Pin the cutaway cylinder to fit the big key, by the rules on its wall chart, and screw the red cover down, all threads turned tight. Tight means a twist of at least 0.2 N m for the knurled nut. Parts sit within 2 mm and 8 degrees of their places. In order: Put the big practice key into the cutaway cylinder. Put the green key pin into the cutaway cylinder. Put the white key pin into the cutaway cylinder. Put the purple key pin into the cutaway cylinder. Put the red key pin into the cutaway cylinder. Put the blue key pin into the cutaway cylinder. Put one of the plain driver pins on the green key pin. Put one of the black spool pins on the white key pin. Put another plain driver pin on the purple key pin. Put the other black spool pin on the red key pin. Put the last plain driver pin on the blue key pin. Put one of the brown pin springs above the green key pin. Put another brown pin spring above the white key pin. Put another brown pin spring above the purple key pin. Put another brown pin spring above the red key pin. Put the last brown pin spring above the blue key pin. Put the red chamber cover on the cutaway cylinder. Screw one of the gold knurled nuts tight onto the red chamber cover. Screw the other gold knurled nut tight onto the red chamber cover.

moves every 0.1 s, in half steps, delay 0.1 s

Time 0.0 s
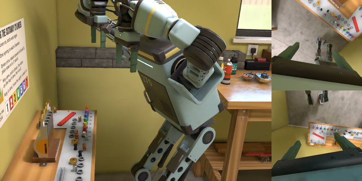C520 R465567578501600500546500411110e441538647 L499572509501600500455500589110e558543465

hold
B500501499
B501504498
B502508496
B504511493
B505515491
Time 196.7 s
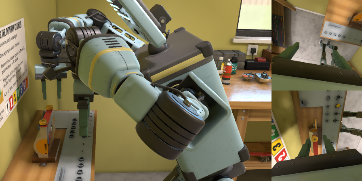C520 R432605517500600499595500531040e462541591 L477589427500600500489500599110e524559372

R546486595
R547492594
R549496595e539522597
R549496595e536544600
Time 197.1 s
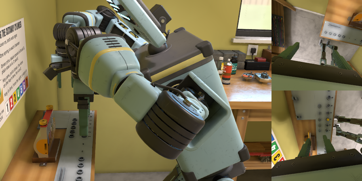C520 R442602537499600499595501531040e471542613 L477589427500600500489500599110e524559372

R542498587e534550588
R535500573
R524500549
R512500523
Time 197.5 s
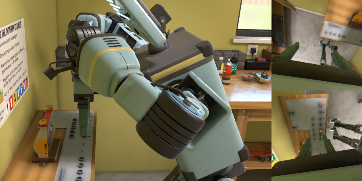C520 R451601555499600499595501531040e478550628 L477589427500600500489500599110e524559372

hold
hold
hold
hold
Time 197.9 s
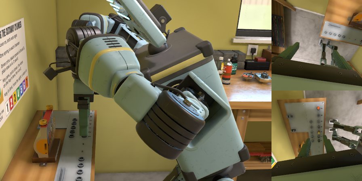C520 R451601556500600500595500531040e479550629 L477589427500600500489500599110e524559372

hold
hold
hold
hold
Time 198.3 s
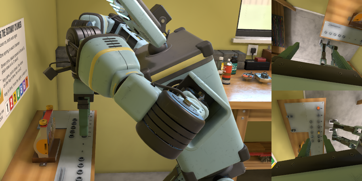C520 R451601556500600500595500531040e479550629 L477589427500600500489500599110e524559372

hold
hold
hold
hold
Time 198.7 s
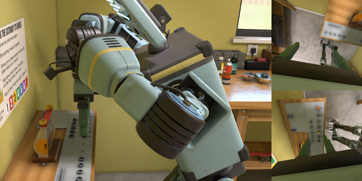C520 R451601556500600500595500531040e479550629 L477589427500600500489500599110e524559372

done
